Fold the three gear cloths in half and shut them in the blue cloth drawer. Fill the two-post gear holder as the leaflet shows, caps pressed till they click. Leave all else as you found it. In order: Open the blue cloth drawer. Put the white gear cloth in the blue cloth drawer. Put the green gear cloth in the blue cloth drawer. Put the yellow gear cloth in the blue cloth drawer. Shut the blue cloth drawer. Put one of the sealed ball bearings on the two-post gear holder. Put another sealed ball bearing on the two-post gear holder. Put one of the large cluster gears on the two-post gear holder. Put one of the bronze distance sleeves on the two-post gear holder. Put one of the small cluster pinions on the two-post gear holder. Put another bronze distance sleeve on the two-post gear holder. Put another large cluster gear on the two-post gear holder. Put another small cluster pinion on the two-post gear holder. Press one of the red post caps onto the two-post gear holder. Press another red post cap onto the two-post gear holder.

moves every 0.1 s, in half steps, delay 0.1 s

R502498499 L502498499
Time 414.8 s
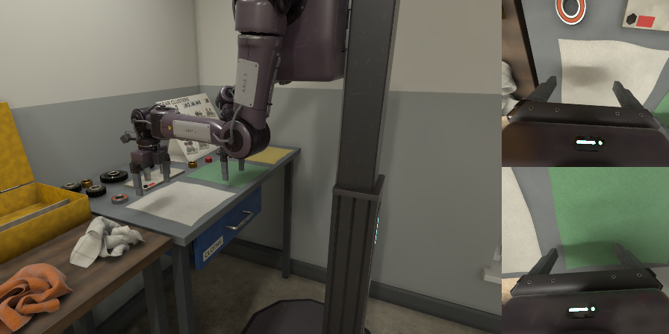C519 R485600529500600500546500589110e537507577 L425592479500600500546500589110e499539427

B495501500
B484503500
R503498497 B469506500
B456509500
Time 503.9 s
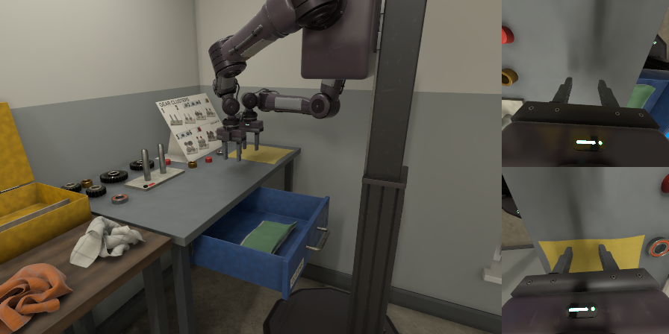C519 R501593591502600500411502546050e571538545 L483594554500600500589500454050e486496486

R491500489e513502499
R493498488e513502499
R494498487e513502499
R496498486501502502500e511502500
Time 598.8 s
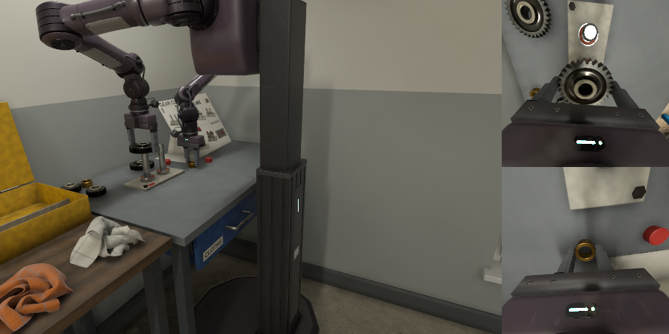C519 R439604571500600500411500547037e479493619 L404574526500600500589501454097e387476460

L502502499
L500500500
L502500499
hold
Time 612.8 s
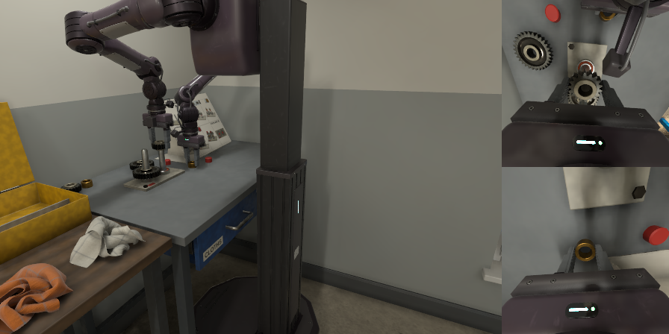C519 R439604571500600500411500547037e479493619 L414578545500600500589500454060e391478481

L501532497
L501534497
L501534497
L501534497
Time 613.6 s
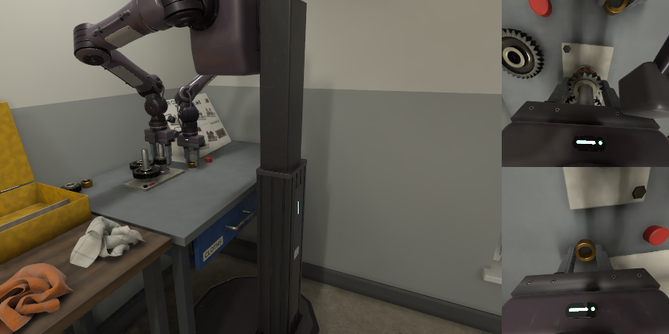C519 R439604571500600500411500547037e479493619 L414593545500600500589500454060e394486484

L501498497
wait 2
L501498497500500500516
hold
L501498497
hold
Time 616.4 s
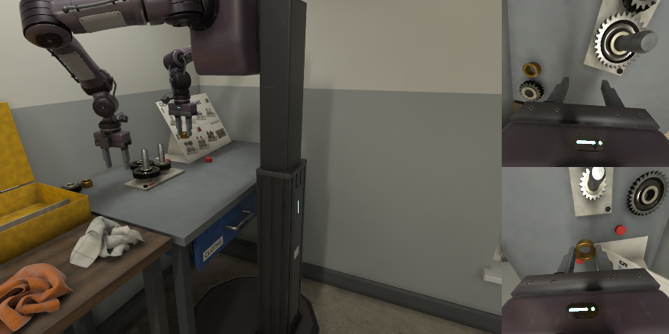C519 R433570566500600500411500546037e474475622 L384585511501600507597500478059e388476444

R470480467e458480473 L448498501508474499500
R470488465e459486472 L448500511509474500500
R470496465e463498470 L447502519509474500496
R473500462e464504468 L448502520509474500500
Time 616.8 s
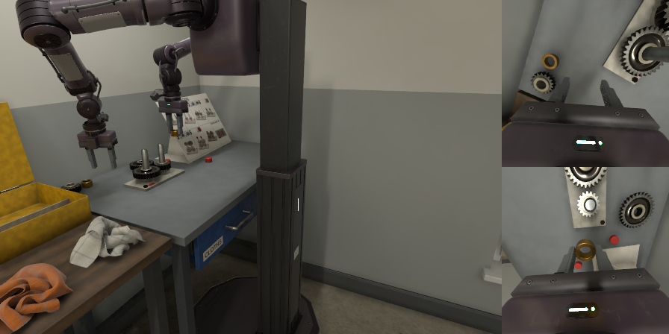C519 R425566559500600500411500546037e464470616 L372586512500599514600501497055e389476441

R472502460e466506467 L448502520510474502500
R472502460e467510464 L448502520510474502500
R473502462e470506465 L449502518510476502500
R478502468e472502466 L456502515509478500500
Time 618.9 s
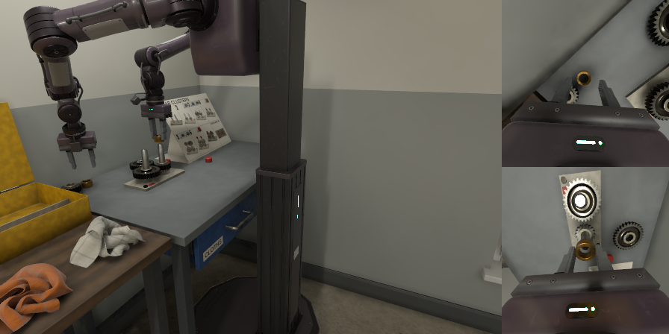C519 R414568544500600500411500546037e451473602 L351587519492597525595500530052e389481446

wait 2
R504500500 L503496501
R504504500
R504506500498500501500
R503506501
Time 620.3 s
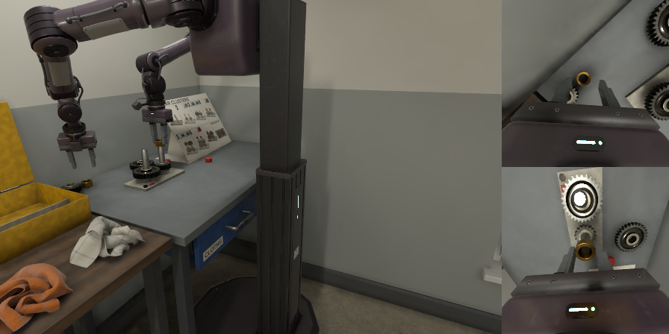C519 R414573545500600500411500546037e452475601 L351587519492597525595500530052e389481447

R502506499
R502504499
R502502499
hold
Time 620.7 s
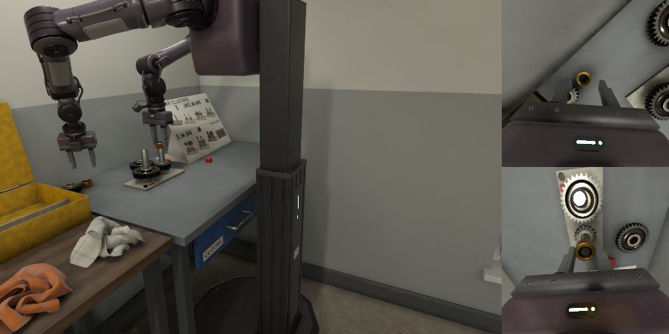C519 R414575545500600500411500546037e451476601 L351587519492597525595500530052e389481447

hold
R502506499 L503508501
R502514499 L502518499
R502522499 L502528499
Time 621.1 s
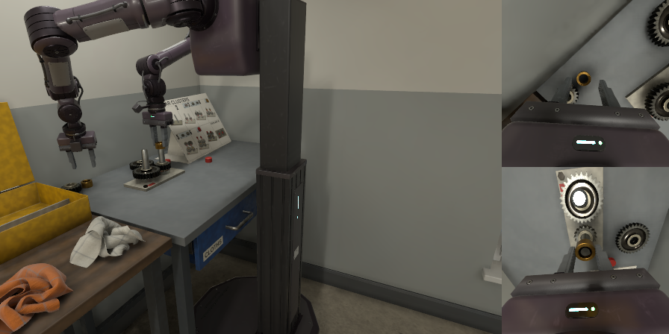C519 R414576545500600500411500546037e451477601 L351588520492597525595500530052e389481447

R502524499 L502532499501498502500
R502526499 L502536499
R502526499 L500534500
R502528499 L503534501
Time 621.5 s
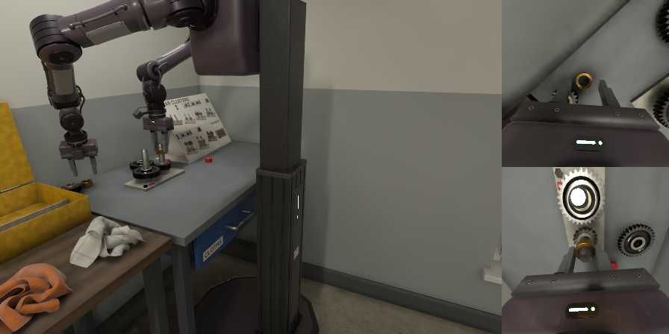C519 R414581545500600500411500546037e451480600 L351595519492597525595500531052e389485449

R502526499 L503532501
R502520499 L502528499
R502514499 L502518499
hold
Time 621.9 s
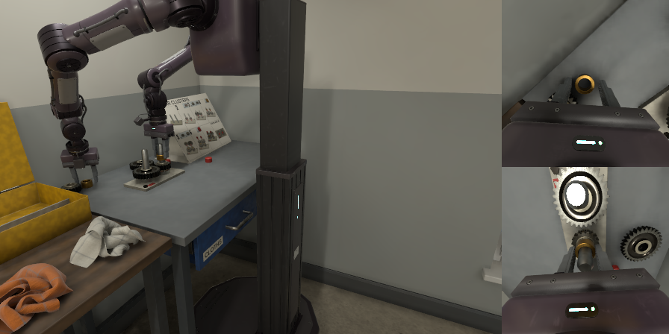C519 R414587545500600500411500546037e452483598 L351603520492597525595500531052e391490453

R502500499 L502500499
hold
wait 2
R502500499
R502502499
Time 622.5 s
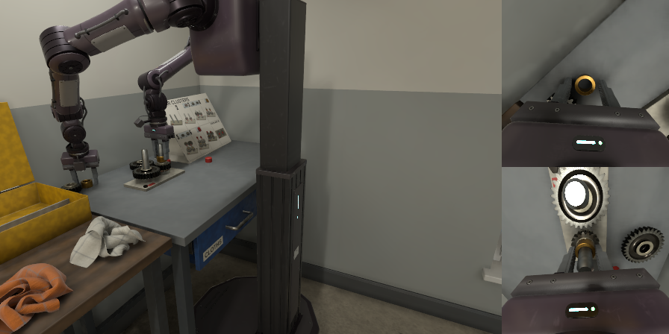C519 R414588545500600500411500546037e452484598 L350604519492597525595500531052e391490453

R502506499
R502506499
R502506499
R502508499
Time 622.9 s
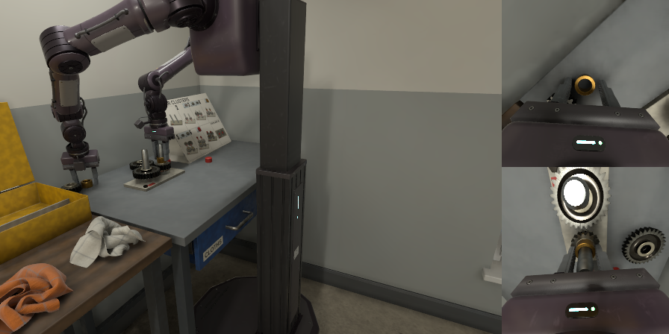C519 R414589545500600500411500546037e452484598 L351604519492597525595500531052e391490453

R502498499
hold
hold
hold
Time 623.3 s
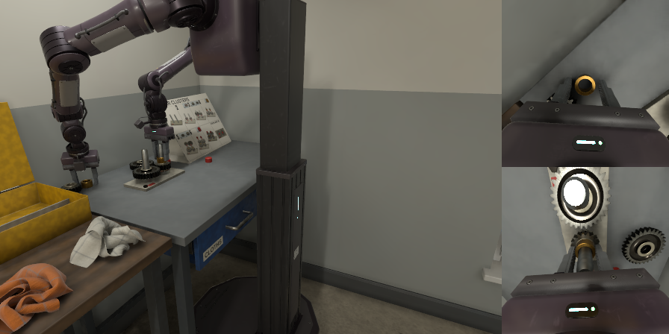C519 R414589545500600500411500546037e452484598 L350604519492597525595500531052e391490453

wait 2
R502498499500500500515 L502498499500500500460
L502498499500500500460
L504498500500500500460
hold
L502498499500500500462
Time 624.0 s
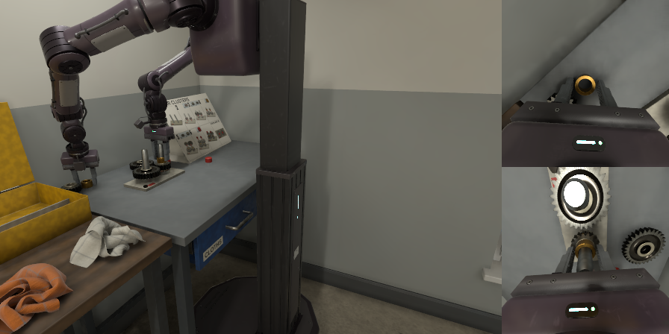C519 R414589544500600500411500546050e452484598 L350604519492597525595500531038e391490453

R505500502
hold
hold
hold
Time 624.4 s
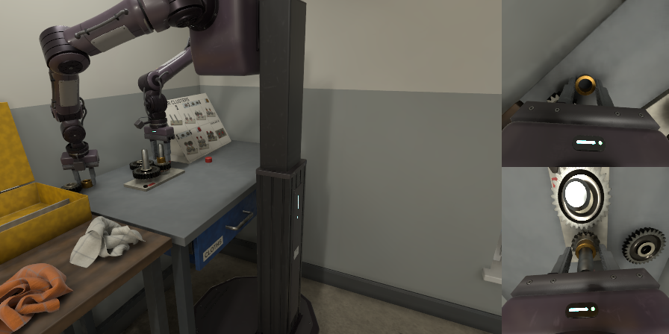C519 R414589544500600500411500546052e452485598 L350604519492597525595500531037e391490453

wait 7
R503488501 L503484501
R503476501 L503470501
R503464501 L505452502
R503454503 L509440500
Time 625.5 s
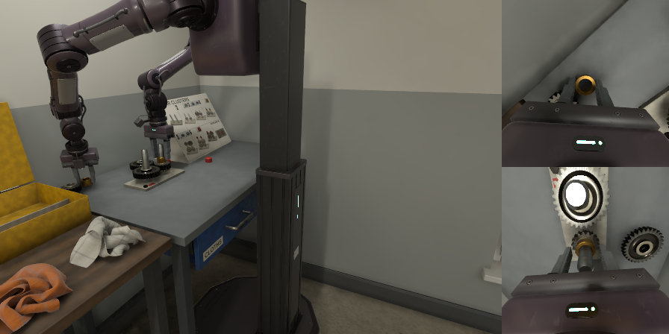C519 R414587545500600500411500546052e452483599 L350601519492596525595500531037e390489452

R503446503 L513430501
R503442503500502500506 L520428502
R497448508 L536434502
R486460517501500502522 L550442505e499474477
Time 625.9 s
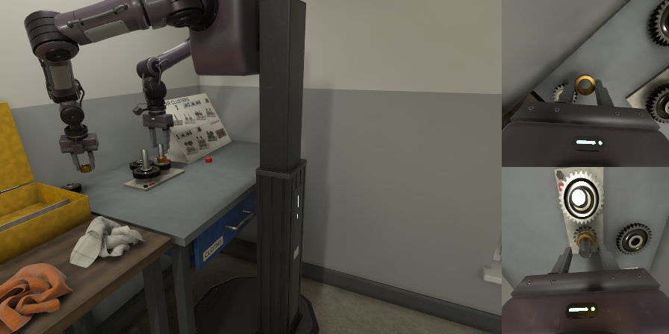C519 R414576545500600500411500546052e452478601 L353587519492597525595500531037e389482445

R473476527 L559448505e498474481
R462490534500500500529 L561450506
R459498537 L561450506
R458502538500500500507 L561450506500502500500
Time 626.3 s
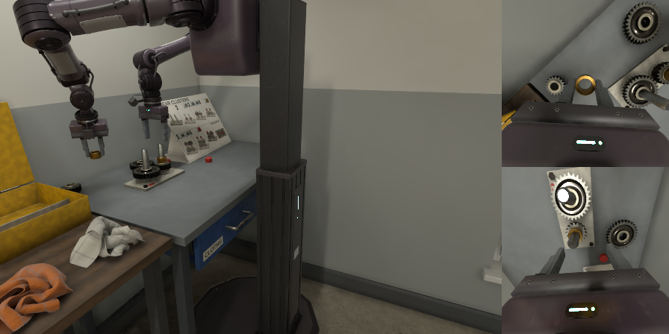C519 R408570550500600500411500546088e452474603 L364575520492597525595500531037e390476438

R459512537e491496489 L567462508500508500500
R462522534500500500505 L572476510500512500500
R463528531 L577486512500516500500
R463532531501500502505 L581494515497520499500
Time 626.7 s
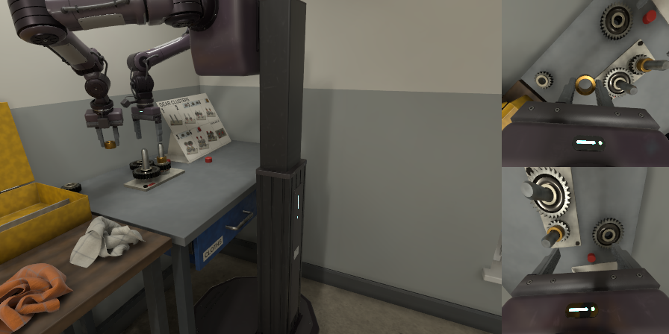C519 R399573558500600500411500546100e451474601 L378567522493596525597501526037e390474435

R463532531 L581498517499522498500e494502522
R465532530500500500504 L579498516500522500500e494500520
R472528525 L566500513500518500500
R477522518 L554504509500512500500
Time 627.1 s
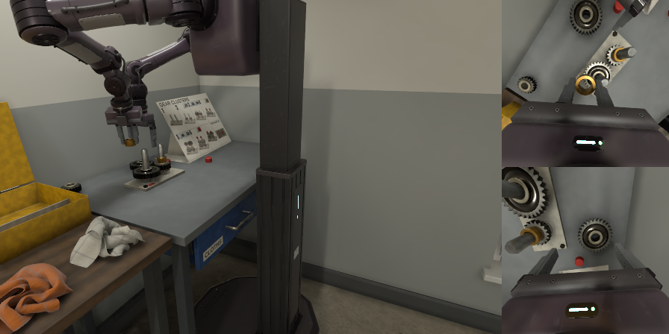C519 R390580565500600500411500546109e448477596 L395567525497597526599500511037e389475438

R482514514 L539506505500506500500
R490510511 L528508503
L514504503
hold
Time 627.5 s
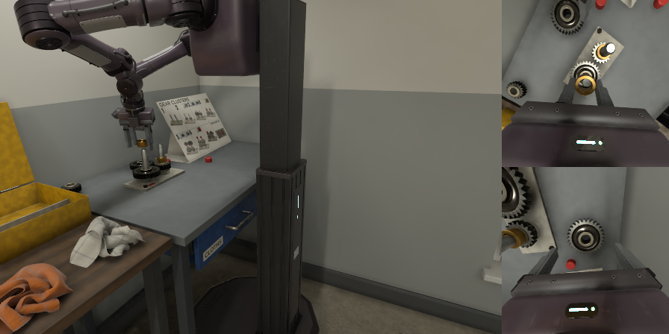C519 R385584568501600500411500546109e447480591 L404569526499597526600500505037e389477440

L503498501
R503498501
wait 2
L502498499
L502500499
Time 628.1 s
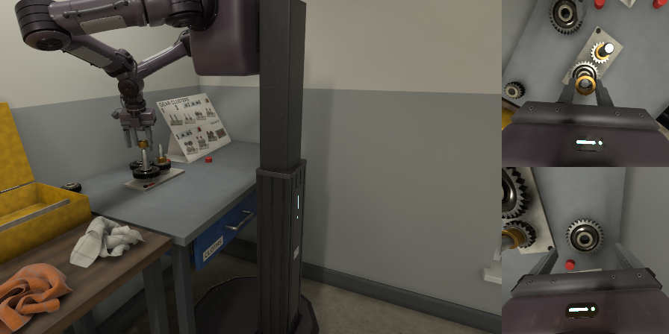C519 R385585568500600500411500546109e447480591 L404569527499597526600500505037e389477440

L502504499
L502506499
L504506500
L504508500
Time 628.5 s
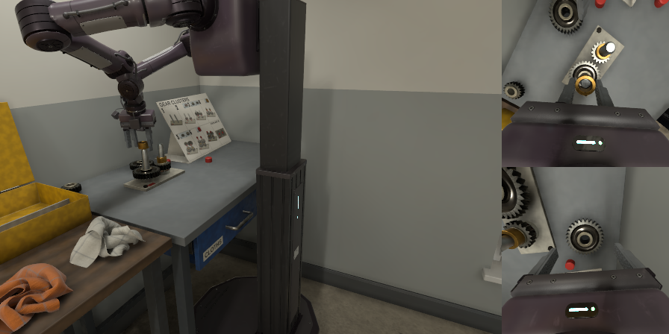C519 R385585568500600500411500546109e447480591 L404570526498597526600500505037e389477440

L503508501
L503508501
L504506498
L502506499
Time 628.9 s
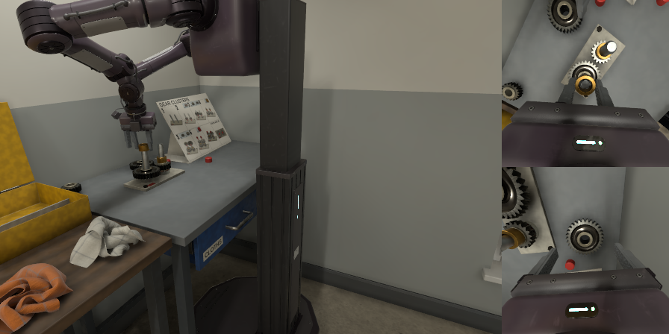C519 R385585568500600500411500546109e447480591 L404572526499597526600500505037e389479441

L503508501
L503508501
L503506501
L503504501
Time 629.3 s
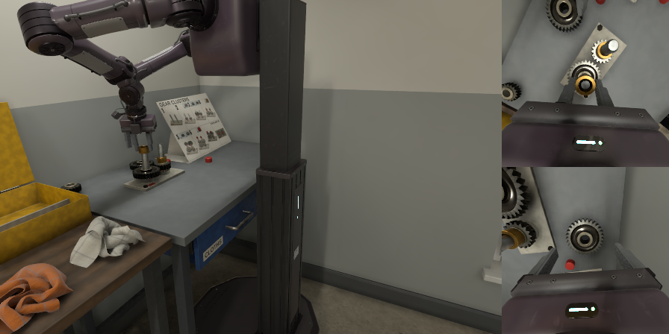C519 R385585568500600500411500546109e447480591 L404574526499597526600500505037e390480441

L503502501
L503502501
hold
hold
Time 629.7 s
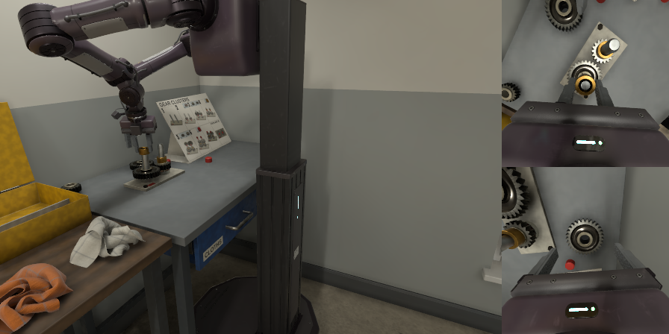C519 R385585568500600500411500546109e447480591 L404575526499597526600500505037e390480441

hold
R504504500 L503500501
R504512500 L503506501
R504520500 L503512501
R503524501 L503514501
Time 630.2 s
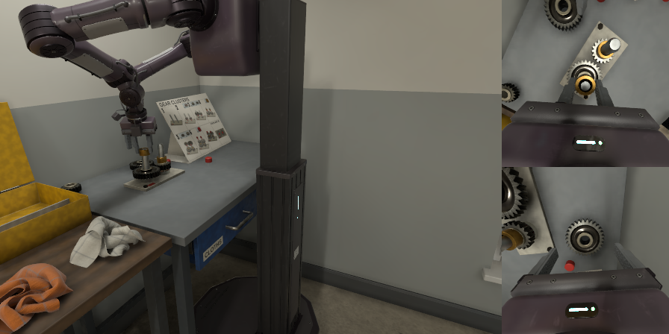C519 R385587568500600500411500546109e446481591 L404577526499597526600500505037e390481441

R503528501499500503500 L503518501
R504530500 L503520501
R505532502 L503520501
R503532501 L503520501
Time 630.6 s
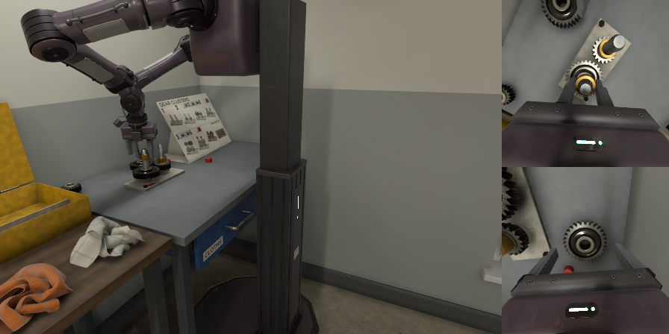C519 R385593568499600500411500546109e447485589 L404581526499597526600500505037e390483442

R504534500 L503520501e500506509
R504532500 L503520501e500504509
R503526501 L503518501
R503520501 L503514501
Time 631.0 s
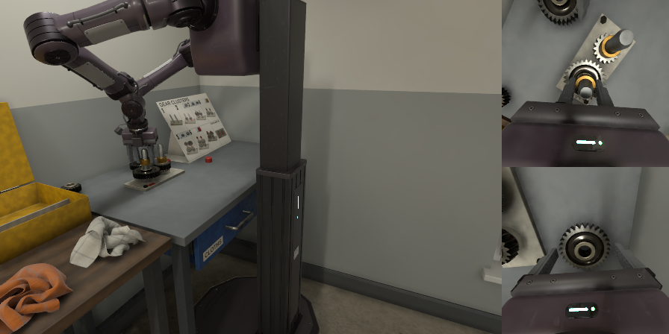C519 R385601568499600500411500546109e447490584 L404586526499597526600500505037e390484443

R504514500 L503510501
R504510500 L503504501
L503500501
hold
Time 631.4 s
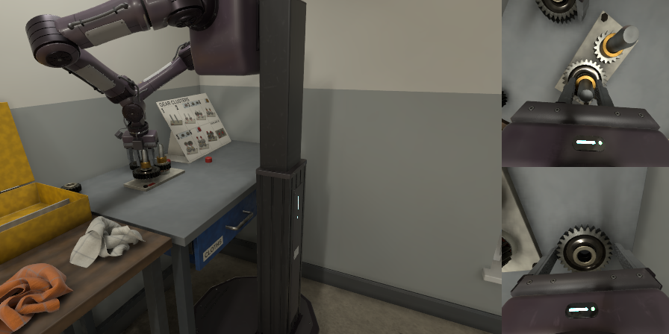C519 R385604568499600500411500546109e447492580 L404588526499597526600500505037e391486443

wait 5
L503500501
hold
L503502501
L503504501
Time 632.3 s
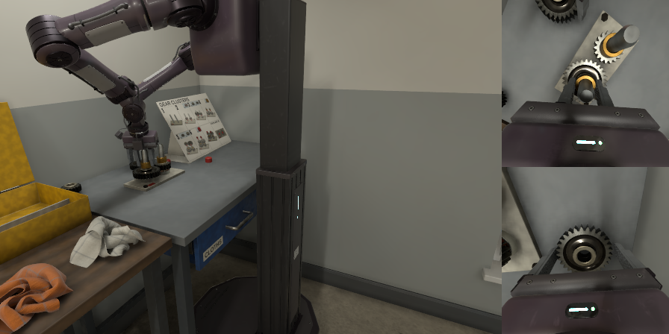C519 R385604568499600500411499546109e447492580 L404588526499597526600500505037e391486443

L503504501
L503504501
L503506501
L503508501
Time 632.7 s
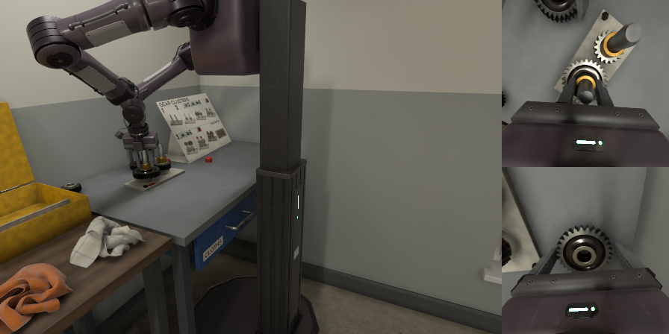C519 R385604568499600500411499546109e447492580 L404589526499597526600500505037e391486444

L503498501
hold
hold
hold
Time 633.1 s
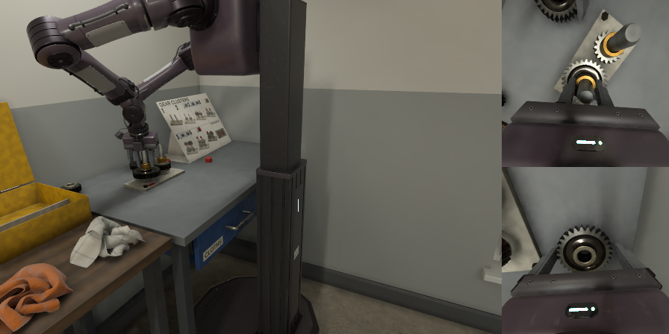C519 R385604568499600500411500546109e447493580 L404589526499597526600500505037e391487443

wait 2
R504496500500500500460 L503498501500500500515
R504498500500500500460
R504498500500500500460
hold
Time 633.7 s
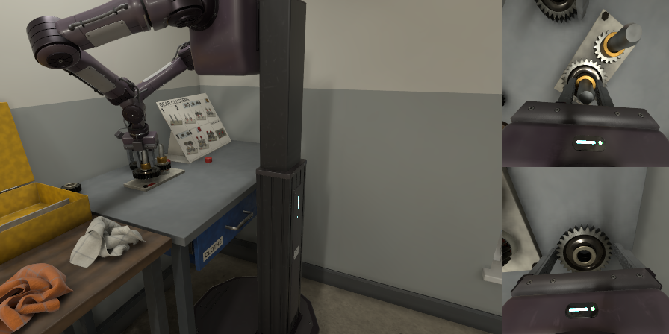C519 R385604568499600500411500546109e446492580 L404589526499597526600500505037e391486443

R504496500500500500460
R503496503501500502490
R503496503501500502490
R503496503500500500490
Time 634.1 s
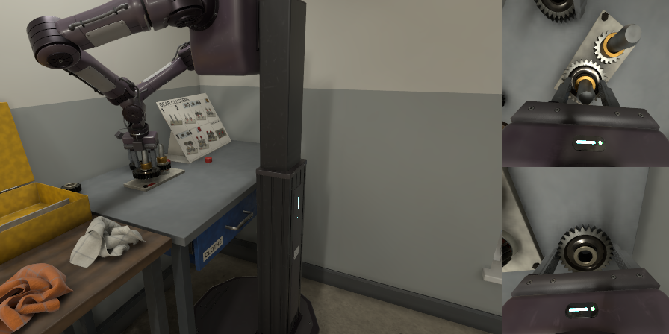C519 R385604568500600500411500546098e447493580 L404589526499597526600500505052e391486444

hold
R503496503501500502500
hold
hold
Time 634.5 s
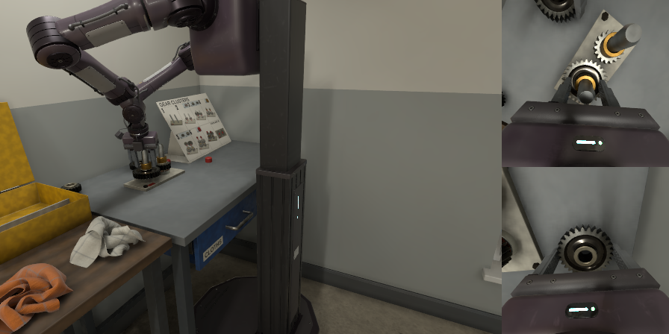C519 R385604568500600500411500546098e447493580 L404589526499597526600500505052e391486443

hold
R503486501 L502494490
R503472501 L503490477
R504454498 L500484465
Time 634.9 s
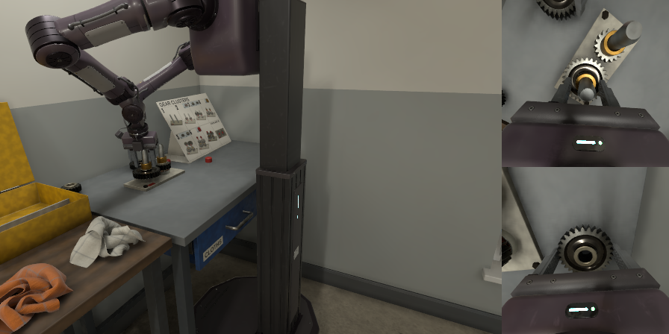C519 R385603569499600500411499546098e447492581 L404589525499597526600500505052e391486443

R506438498 L494482457500500500504
R506428498 L476484460502494499500
R506428498 L457486466500488500509
R504428498 L442488473500484500500
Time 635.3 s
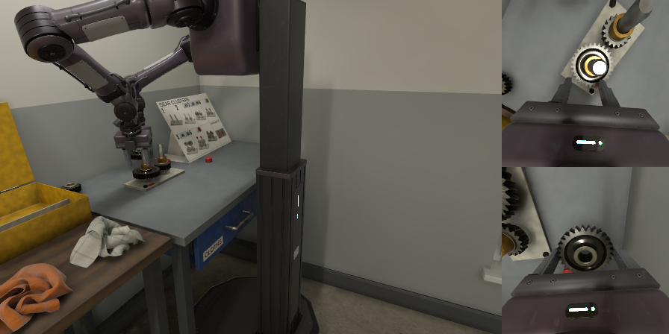C519 R385591568499600500411499546098e447485589 L400585516498596526600500508052e393483433

R506430498 L437490475500482500507
R514434492 L435490476500482500500e502484488
R523440483 L437490475500484500504e499484494
R534444477 L436492478500484500500
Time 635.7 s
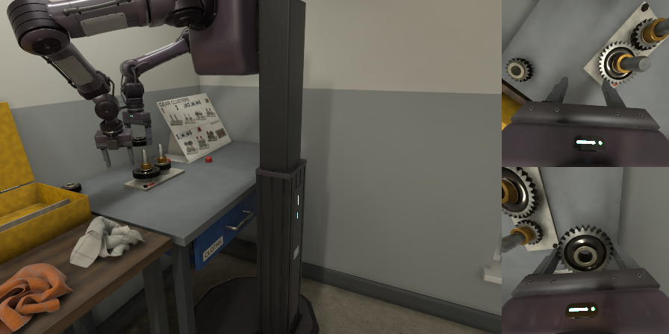C519 R387577567499600500411499546098e448477595 L385583511495597526598499521070e394479428

R540450472e503478516 L435494480501482502503
R545460468499498498500e503480512 L435498485499480503500
R546470465e505486511 L434502489498478501503
R551486463500500500500 L432504494500478500500
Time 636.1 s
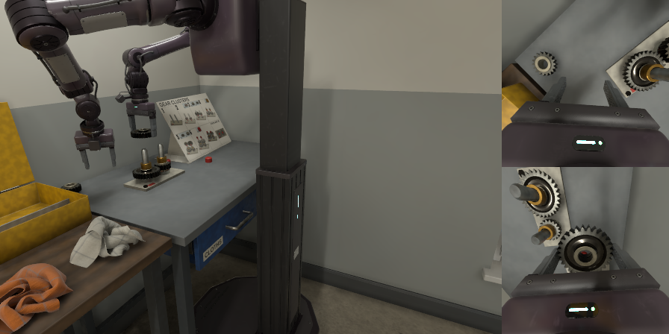C519 R395568560500600500411500546098e450472601 L371583507491597525594500535076e394478426

R553494462 L431506497500478500503
R555500461 L433508496500476500500
R554502459e499502498 L433506496500476500500
R549500463e495498493 L442504497501480502500
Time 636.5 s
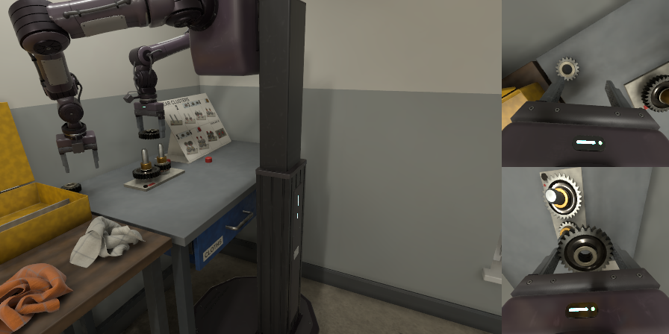C519 R406568551499600500411499546098e452473603 L355585505488597523586499551079e393479431

R539498470e495498493 L455504498501484502503
R530498478 L469502498498488501500
R522498486 L478500501498492501500
L489498500
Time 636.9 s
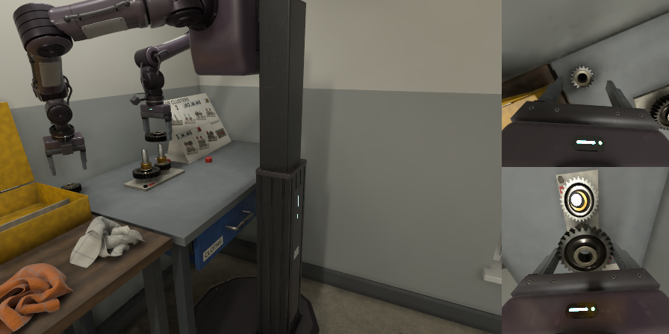C519 R413569545499600500411499546098e452473602 L345586505485597521580500560082e391481436

hold
R503494501
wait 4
R503496501
hold
hold
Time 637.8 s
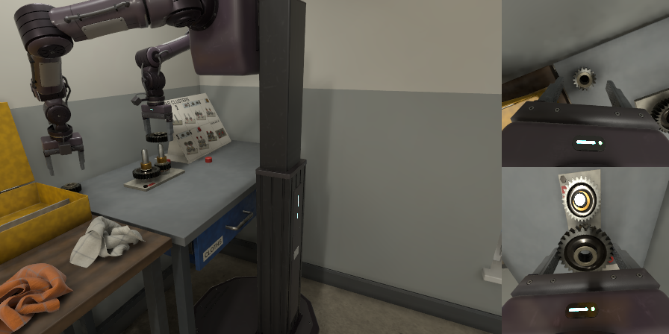C519 R414569545500600500411500546098e452473602 L344586505484597520579500561082e391481436

hold
R502496499
hold
R504500500
R504502500
R504504500
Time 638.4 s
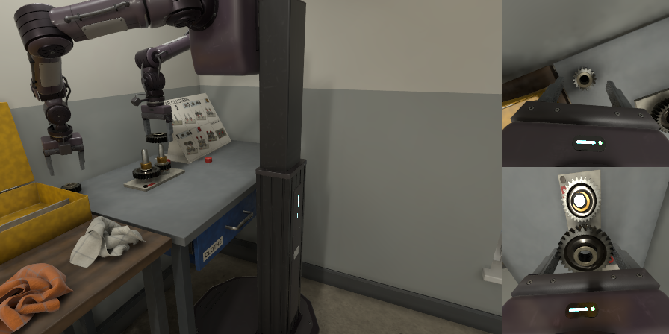C519 R414569545500600500411500546098e452474602 L344586505485597521579500561082e391481436

R503504501
R503504501
R503504501
R504506500
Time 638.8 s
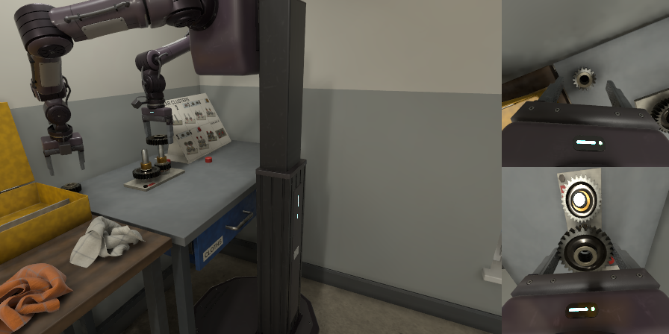C519 R414572545500600500411500546098e452475602 L344586505485597521579500561082e391481436

R504506500
R503504501
R502504499
R503504501
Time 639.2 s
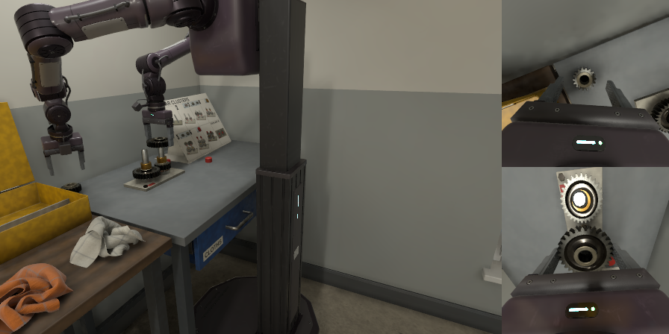C519 R414574545500600500411500546098e452476601 L344586505484597521579500561082e391481436

R503504501
hold
R503498501
R503498501
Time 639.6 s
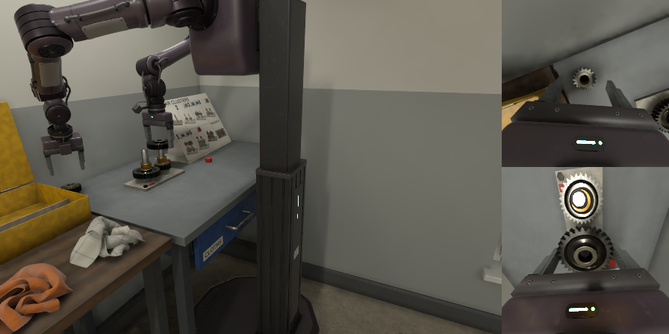C519 R414576545500600500411500546098e452477601 L344586505484597521579500561082e391481436

hold
hold
hold
R503498501 L503508501
